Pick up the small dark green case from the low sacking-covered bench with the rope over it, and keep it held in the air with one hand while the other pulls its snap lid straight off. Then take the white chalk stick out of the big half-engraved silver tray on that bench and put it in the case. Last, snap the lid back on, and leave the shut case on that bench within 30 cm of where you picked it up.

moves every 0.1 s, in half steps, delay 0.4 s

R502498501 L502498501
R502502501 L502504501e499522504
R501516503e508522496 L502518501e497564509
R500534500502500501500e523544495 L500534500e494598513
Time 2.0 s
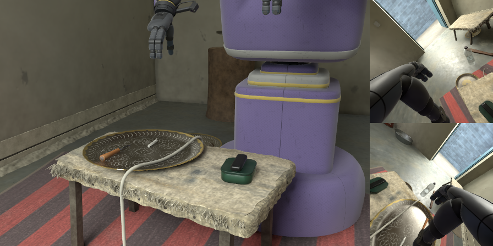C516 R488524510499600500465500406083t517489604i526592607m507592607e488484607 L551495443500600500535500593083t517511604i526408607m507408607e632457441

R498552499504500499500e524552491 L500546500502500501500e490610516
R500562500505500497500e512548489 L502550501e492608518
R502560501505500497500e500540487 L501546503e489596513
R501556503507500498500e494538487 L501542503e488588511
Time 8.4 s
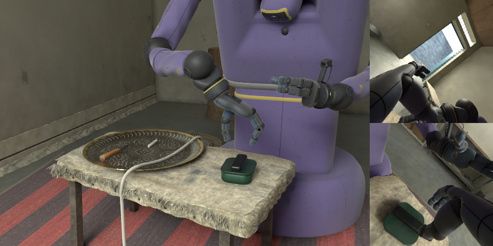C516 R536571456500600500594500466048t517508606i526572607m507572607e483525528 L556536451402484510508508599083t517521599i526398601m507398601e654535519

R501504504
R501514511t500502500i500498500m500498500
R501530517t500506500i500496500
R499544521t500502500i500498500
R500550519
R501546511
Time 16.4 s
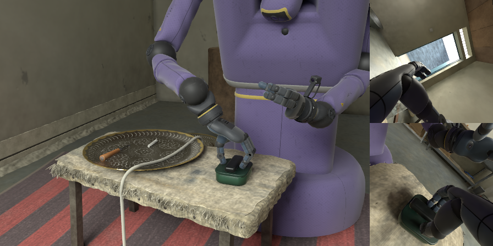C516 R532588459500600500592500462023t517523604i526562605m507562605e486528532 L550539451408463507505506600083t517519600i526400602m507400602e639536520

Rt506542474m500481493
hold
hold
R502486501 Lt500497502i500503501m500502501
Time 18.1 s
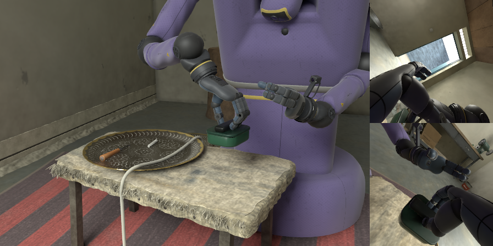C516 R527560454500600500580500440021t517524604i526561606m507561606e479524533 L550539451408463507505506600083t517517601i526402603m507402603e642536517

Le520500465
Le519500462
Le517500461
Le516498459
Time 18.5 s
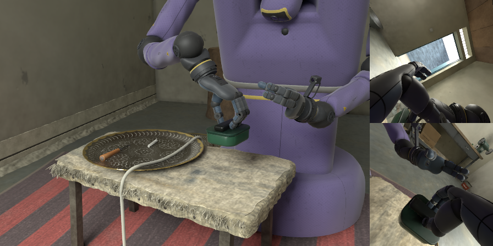C516 R527560454500600500580500440021t517524604i526561606m507561606e479524533 L550539451408462507505506600083t517517601i526402603m507402603e648537510

Le514496458
Le515496456
L501498503e513494454
Le510494453
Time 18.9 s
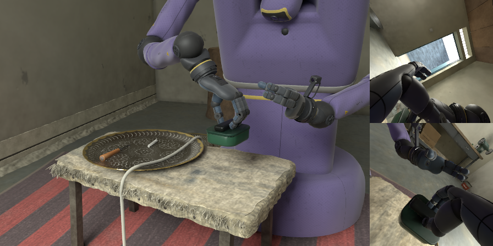C516 R527560454500600500580500440021t517524604i526561606m507561606e479524533 L550539451408463507505506600083t517517601i526402603m507402603e652537502

Le508492452
R497488497500504500500 L498500499501500503500e500492456
R487462487500518500500 L489502501501500509500e479498470
R480436478500530500500 L481508500503500518500
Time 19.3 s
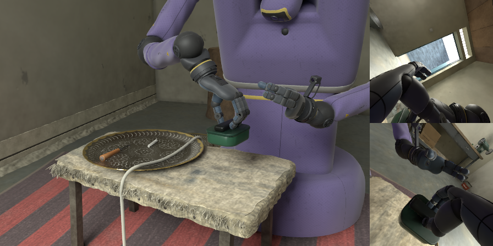C516 R527560454500600500580500440021t517524604i526561606m507561606e479524533 L550539451408462507505506600083t517517601i526402603m507402603e655535493

R479426476500534500500 L473512499504498527500
R479426476500534500500 L467514497506498532500
R479426476500534500500 L465514499506498534500
R479426476500534500500 L468514500506498532500
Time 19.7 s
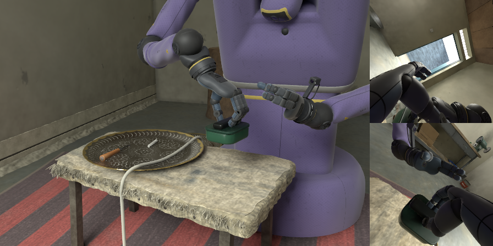C516 R525553451500600500572500431021t517524604i526561606m507561606e478523532 L548540450410456506505505600083t517517601i526402603m507402603e651535486

R479428476502534501500 L474510502504498525500
R484430478502534501500 L483506501503498516500
R494438485500536500500 L491502501503500509500
R511452497499534502500 L497498501e484496490
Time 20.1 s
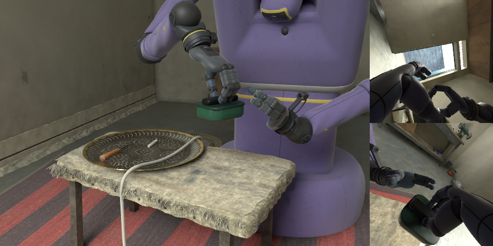C516 R520537446500600500552500414021t517524604i526561606m507561606e477521527 L541543450424435503502502600083t517517601i526402603m507402603e632535486

R530468510499534502500 Le494496487
R547480522500534500500
R559492530501532498500
R559498530500528500500
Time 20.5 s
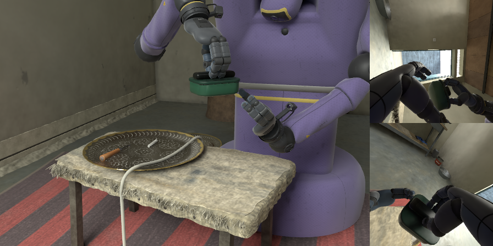C516 R518526443500600500530500405021t517524604i526561606m507561606e480519520 L538544450429429501502500600083t517517601i526402603m507402603e623534486

R545498523500520500500
R527498515500512500500
R514498509
hold
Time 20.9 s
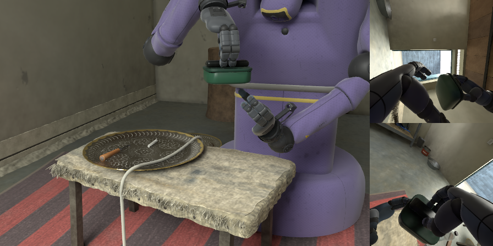C516 R530523448500600500504500400021t517524604i526561606m507561606e489523517 L538544450429429501502500600083t517517601i526402603m507402603e624534486

hold
hold
hold
R506510500 Lt500497501i500501500
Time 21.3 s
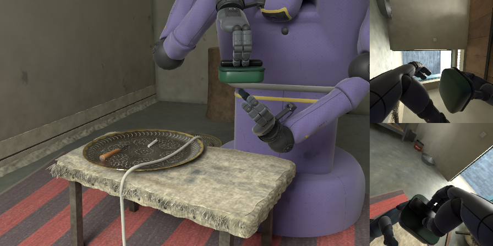C516 R534523450500600500498500400021t517524604i526561606m507561606e492525516 L538544450429429501502500600083t517517601i526402603m507402603e624534486

R512522502 Lt500492503i500505502m500502501
R512530502 Lt500496502i500502501m500501501
R510534501 Lt500490503i500508502m500504501
R506530500 Lt500497501i500504501m500502501
R504524501 Lt500481503i500516503m500508502
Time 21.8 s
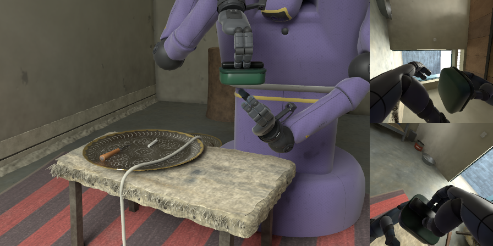C516 R535526450500600500499500400021t517524604i526561606m507561606e493525518 L538544450429429501502500600083t517514602i526403604m507403604e624534486

R501512503 Lt500499500i500502501m500499500
Lt500508498i500496500
Lt501512497m500494499
Lt500498501i500507501m500507501
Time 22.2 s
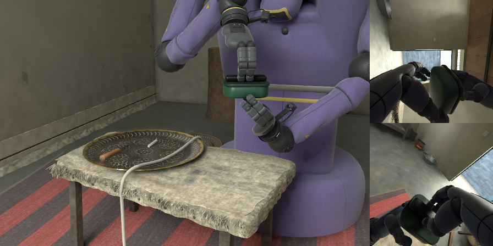C516 R536533450500600500499500400021t517524604i526561606m507561606e493527522 L538544450429429501502500600075t516503606i526412606m507412606e624534486

Lt500499501i500504501m500504501
Lt500497502i500504501m500504501
Lt500497501i500505500m500505500
Lt500497501i500505500m500505500
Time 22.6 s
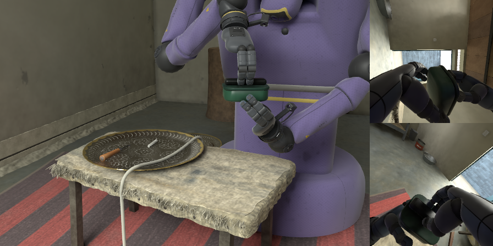C516 R536534450500600500499500400021t517524604i526561606m507561606e493527522 L538544450429429501502500600083t517509604i526411606m507411606e624534486

Li500501500m500499500
Lt501476503i500513501m500506501
Lt502453499i500529498m500515501
Lt504439490i500542492m500523499
R501494503 Lm500524499
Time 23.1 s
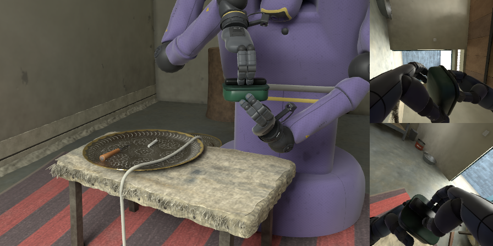C516 R536534450500600500499500400021t517524604i526560606m507561606e493527522 L538544450429429501502500600079t516509605i526414606m507414606e624534486

R501490503 Lt504445489i500543491
R502488501
R502486501 L503500499500500500500
R499486502
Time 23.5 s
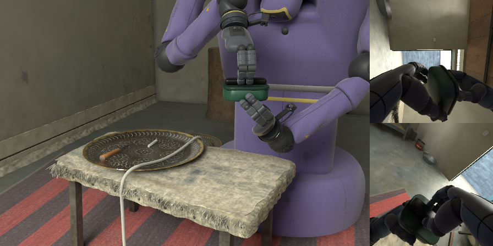C516 R536533450500600500499500400021t517524604i526561606m507561606e493527522 L538544450429429501502500600071t516501607i526414607m507414607e624534486

L502502501
hold
R502490501
hold
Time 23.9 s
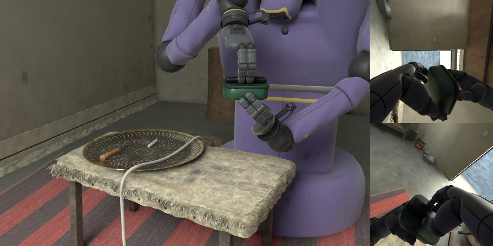C516 R536532450500600500498500400021t517524604i526561606m507561606e493527521 L538543450430429501502500600071t517501607i526414607m507414607e623534486

R502484501
R502476501
R502468501
R499472502
R499474502
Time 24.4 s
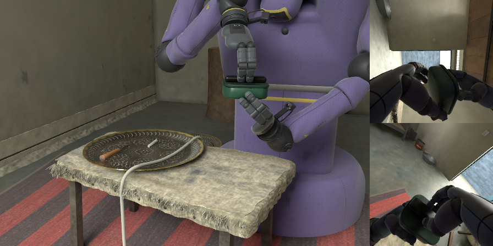C516 R536531450500600500498500400021t517524605i526561606m507561606e493527521 L538543450430429501501500600071t517501607i526414607m507414607e623534486

R499474502
R501478503
R501482503
R500488500
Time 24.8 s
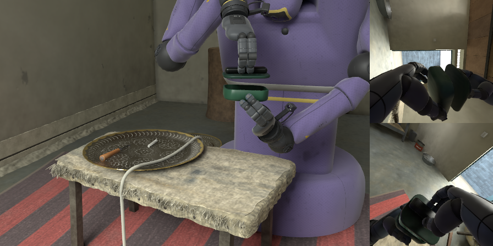C516 R536525450500600500499500400021t517524605i526560606m507561606e494526517 L538544450429429501502500600071t516501607i526414607m507414607e623534486

hold
hold
hold
R491498497 L514494503
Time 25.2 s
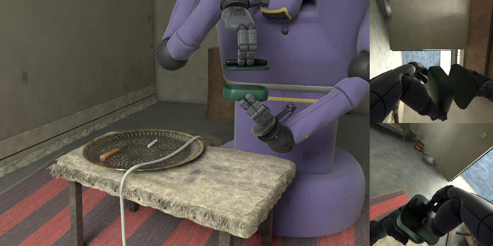C516 R536522450500600500499500400021t517524605i526560606m507561606e494525515 L538544450429429501502500600071t516501607i526414607m507414607e623534486

R476498490500498500500 L528492503
R453496478500494500500 L549492504
R434500471500488500500 L566488505t505446489m500525499
R429520474500484500500 L576486506e584504494
R438544483499482502500 L578484507e582498494
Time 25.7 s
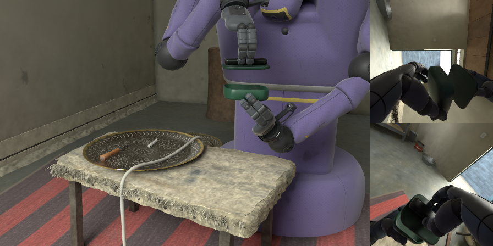C516 R535522449500600500499500400021t517524605i526560606m507561606e493524515 L540544450429429501502500600071t516501607i526414607m507414607e627534486

R471570505500484500500 L578486507e577494498
R504584525498486499500 L573486508
R525592534498486499500 L555490506
R528590535500486500500 L535492503
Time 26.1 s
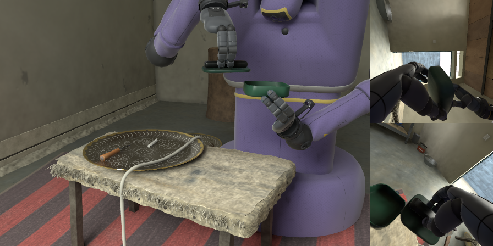C516 R519527443500600500510500401021t517524605i526560606m507561606e483522521 L556542451429429501502500600071t516501606i526414607m507414607e645535485

R528590537500486500500 L518494502
R530592537498486499500
R528590535498486499500
R528590535500486500500
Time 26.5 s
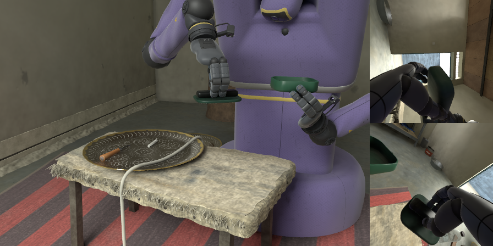C516 R521545449500600500520500402021t517524605i526560606m507561606e483527535 L568540452429429501502500600071t516501606i526414607m507414607e657534486

R527590534500488500500
R527588534500488500500
R520578523500490500500
R513568513
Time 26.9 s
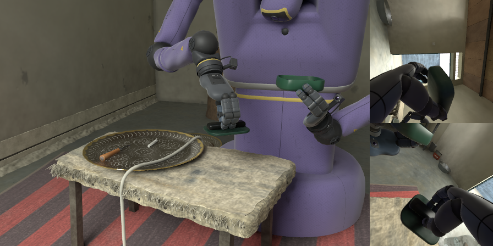C516 R527565456500600500531500405021t517524605i526560606m507561606e486529545 L569540452429429501502500600071t516501606i526414607m507414607e658533486

R504560506
R501548503
R500530500
R502518501
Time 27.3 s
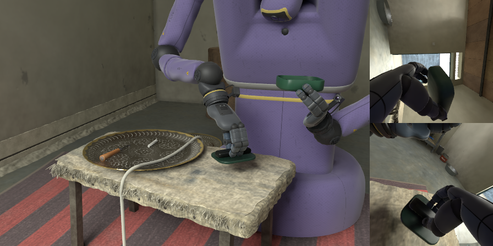C516 R532586462500600500538500408021t517524605i526560606m507560606e489531549 L569540452429429501502500600071t516501606i526414607m507414607e658533486

R500506500
Lt505447490
hold
hold
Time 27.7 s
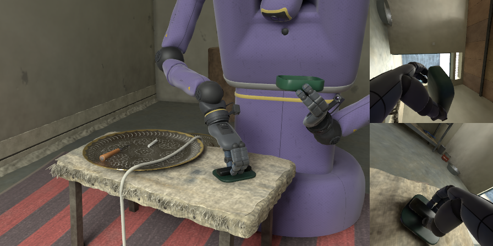C516 R532594462500600500538500408021t517524605i526560606m507560606e492532548 L569540452429429501502500600071t516501606i526414607m507414607e658533486

R499500504t502524491i500482493m500490497
R499498504t501500500i500501500m500501500
R499496504t500498500i500502500m500502500
Rt500499500i500500499m500500499
R497496501t500498500i500501500m500501500
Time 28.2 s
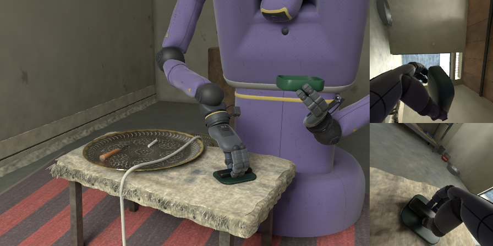C516 R533594462501600500538499408021t517524604i526561606m507561606e492532548 L569540452429429501502500600071t517501606i526414607m507414607e658533486

Rt500497500i500503500m500503500
Rt500497499i500504500m500504500
R500494500t500494500i500502500m500502500
R499482502t500496500i500498500m500498500
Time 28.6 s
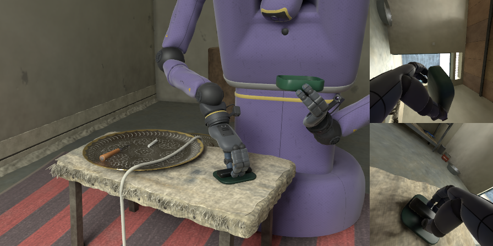C516 R532594462500600500538500408026t517521605i526563606m507563606e492532549 L569540452429429501502500600071t517501606i526414607m507414607e658533486

R499468502t500498501i500498501m500498501
R499446502498498499500
R496428507500496500500t500500501m500501501e468486500
R475432525500490500500t500506500i500496499m500498500
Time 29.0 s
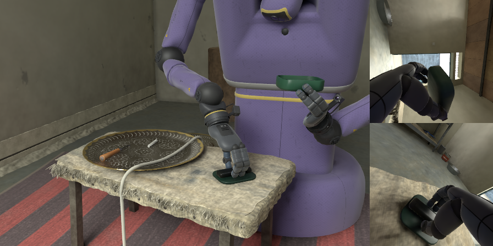C516 R532593462500600500538500408034t517516605i526566606m507566606e491532549 L569540452429429501502500600071t517501606i526414607m507414607e658533486

R451448545500482500500t499500500i500499500m500499500
R434474560500474500500t500505499i500495499m500497499
R425492568500470500500t499500500i500499500m500499500
R422500571500468500500t500500501
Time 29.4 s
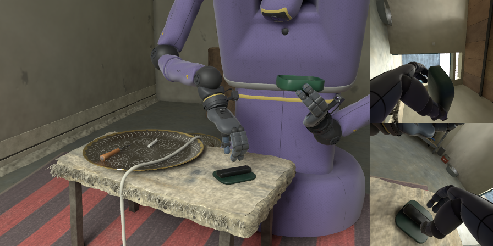C516 R528579466500600500543499410030t517518605i526563607m507563607e484528551 L569540452429429501502500600071t517501606i526414607m507414607e658533486

R420500570500468500500
R420500570500470500500
R420500570500470500500t500502500
R422500569500468500500i500499500m500499500
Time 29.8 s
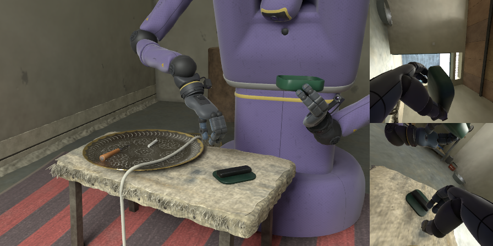C516 R514577479500600500560500420028t517519605i526562606m507562606e465514559 L569540452429429501502500600071t517501606i526414607m507414607e658533486

R420500570500468500500m500499500
R422502571501470498500t500507498i500496499m500498499
R424500569500470500500t500501500i500499500m500500501
R430498563500470500500t501508499i500495499m500498500 Lt504448490i500544491m500526499
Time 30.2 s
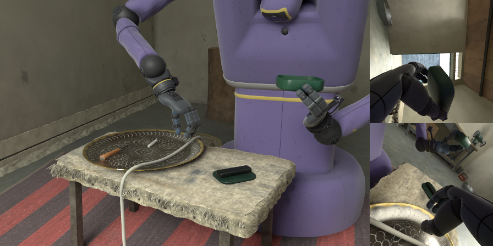C516 R494577496500600500579500438026t517520606i526562606m507562606e452494564 L569540452429429501502500600071t517501606i526414607m507414607e658533486

R437498557500472500500t500498500i500501500m500501500
R455498540498482499500t500498500i500499500m500499500
R473498525498488499500
R487498513
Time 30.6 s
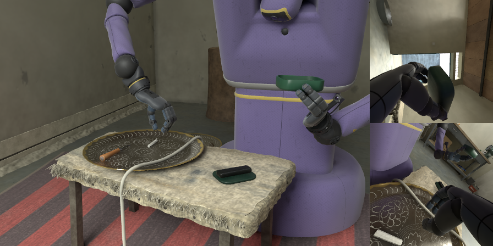C516 R477578510500600500590500456019t517525605i526559606m507559606e449483569 L569540452429429501502500600071t517501606i526414607m507414607e658533486

hold
R499498502
R501498503
hold
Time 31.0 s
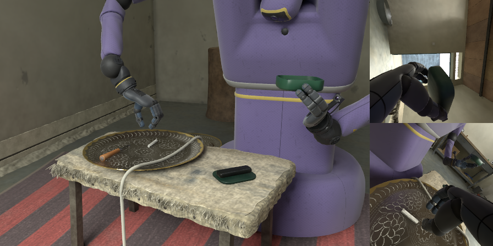C516 R471578515500600499593500463021t517522605i526559606m507559606e448481571 L569540452429429501502500600071t517502606i526415607m507415607e658533486

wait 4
R502496501
hold
hold
R505504504
R508514507
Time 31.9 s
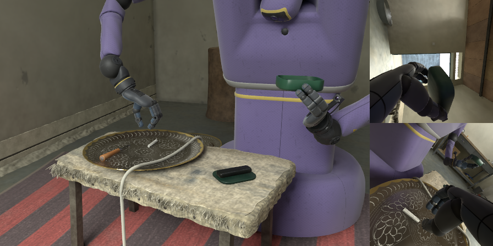C516 R471578515500600500593500463021t517522605i526559606m507559606e448481571 L569540452429429501502500600071t517502606i526415607m507415607e658533486

R515530513499498497500
R517540518499498496500
R514544515
R508540509
R503532503
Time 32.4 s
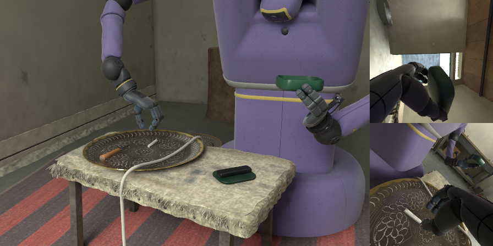C516 R473582517501600499593499464021t517522605i526559606m507559606e449484571 L569540452429429501502500600071t517502606i526415607m507415607e658533486

R502520501
R500508500
R500500500
hold
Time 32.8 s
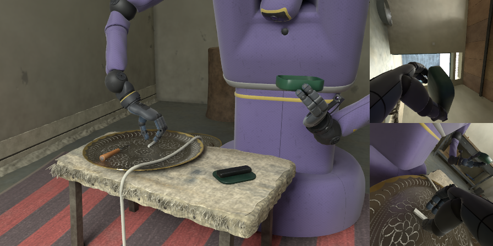C516 R475592519502600499593498464021t517522605i526559606m507559606e452491570 L569540452429429501502500600071t517502606i526415607m507415607e658533486

Rt500504500i500496500m500496500
Rt500503500i500498500m500499500
Rt500503500i500497500m500497500
Rt500502500m500499500
Ri500498500m500498500
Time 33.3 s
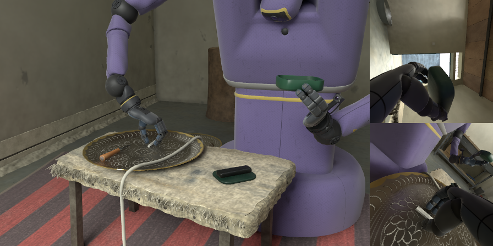C516 R475592519502600499593498464020t517522605i526558606m507558606e453493570 L569540452429429501502500600071t517502606i526415607m507415607e658533486

Rt500502500i500498500m500499500
R501498503t500499500i500501500m500501500
R501502503t500503499i500498499m500499499
R500506500t499500500i500499500m500499500 Lt503448491
R501508498i500500501m500500501
R502496501t500497501i500502501m500502501
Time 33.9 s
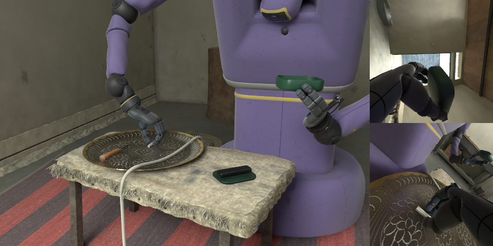C516 R475593519502600499593498464013t517526605i526555606m507555606e453493570 L569540452429429501502500600071t517502606i526415607m507415607e658533486

R502500501
hold
hold
hold
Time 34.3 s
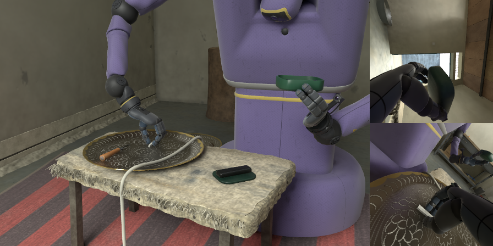C516 R475593519502600499593498464013t516526605i526555607m507555607e453493570 L569540452429429501502500600071t516502606i526415607m507415607e658533486

Rt500499501i500499500m500499500
R500502500
R500506500t500505500i500494500m500494500
Rt500505500
R501506503499500497500t500505500i500494500m500494500
Ri500494500m500494500
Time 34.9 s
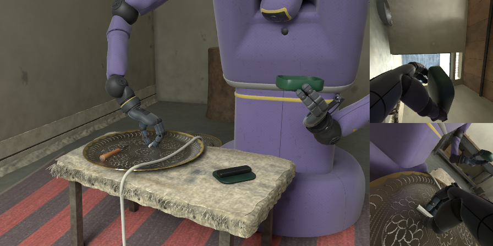C516 R475593519502600499593498464013t517526606i526555607m507555607e453493570 L569540452429429501502500600071t516502606i526415607m507415607e658533486

Rt500503499i500498499m500499499
hold
R503508503
hold
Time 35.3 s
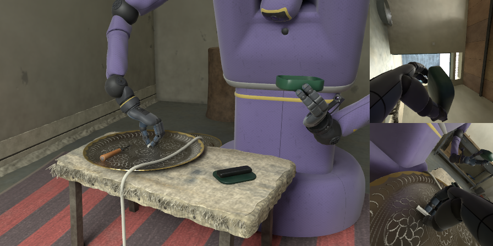C516 R474593519502600499593497464006t517528606i526550607m507550607e453493570 L569540452429429501502500600071t516502606i526415607m507415607e658533486

hold
R504502501
R504498501
R504494501
R502488501
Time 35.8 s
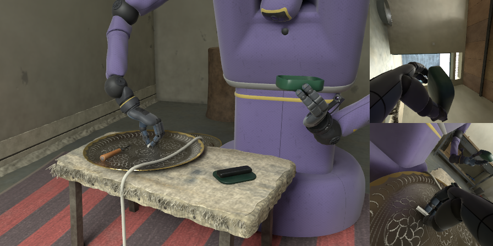C516 R474593519502600499593497464006t517528606i526550607m507550607e453494570 L569540452429429501502500600071t516502606i526415607m507415607e658533486

R500478500
R500468500
R500450500
R506436496500502500500t500504500i500496500m500496500
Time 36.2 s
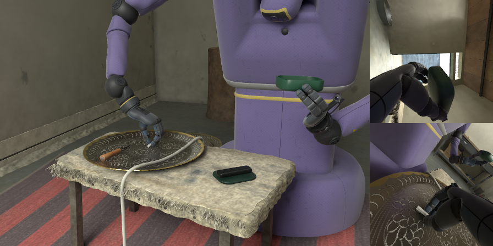C516 R475593519503600499593497464005t517529606i526550606m507550606e453493570 L569540452429429501502500600071t516502606i526415607m507415607e658533486

R513432479502506501500
R522434461502508501500t500504500i500496500m500496500
R530436441500512500500t500501500i500499500m500499500
R537440428499516502500t500501500i500499500
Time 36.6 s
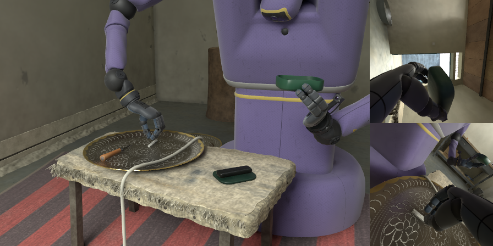C516 R475584519503600499593497464002t517531605i526549606m507549606e450484572 L569540452429429501502500600071t516502606i526415607m507415607e658533486

R527460450500512500500
R512484483500506500500
R503496499m500499500
hold
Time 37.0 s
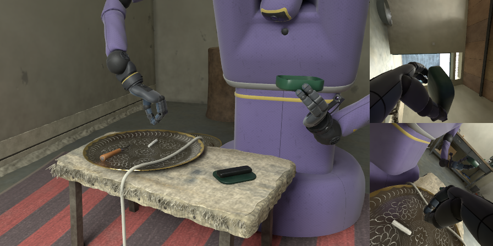C516 R481569506502600499590498456000t517534606i526546606m507546606e448480570 L569540452429429501502500600071t516502606i526415607m507415607e658533486

hold
R499500504t500500499i500501500m500501500
R495504509500498500500t500494500i500506500m500507500
R486512516499494502500t500489500i500512500m500512500
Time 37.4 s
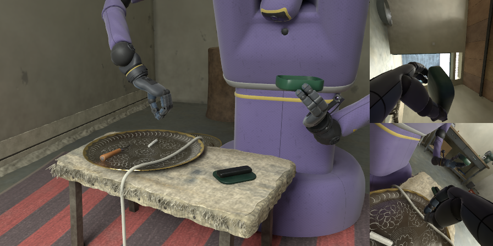C516 R482568504502600499588498453000t517534606i526545607m507545607e448480569 L569540452429429501502500600071t516502606i526415607m507415607e658533486

R475522525499490502500t500488500i500512500m500512500
R468528532501488503500 Lt505448491
R468530533501486503500
R474524527499488502500
R484514518
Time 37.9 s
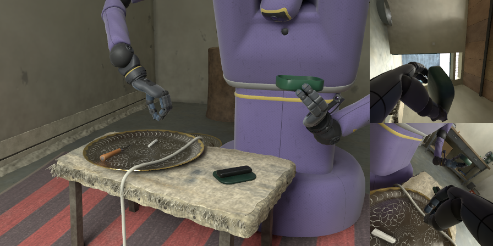C516 R480570506501600499590498456011t517528606i526554607m507554607e448480570 L569540452429429501502500600071t516502606i526415607m507415607e658533486

R492506510502498501500
R496500505
R499498502
hold
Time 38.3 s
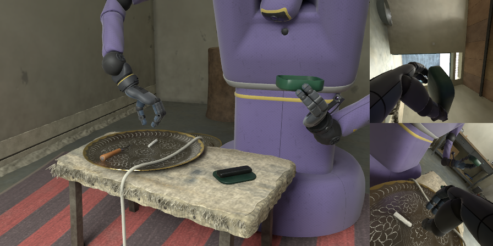C516 R473576513501600499593499464022t517522605i526559607m507559607e449482571 L569540452429429501502500600071t517502606i526415607m507415607e658533486

hold
R502504507i500499500m500499500
R504514514498500499500
R507528523499500497500
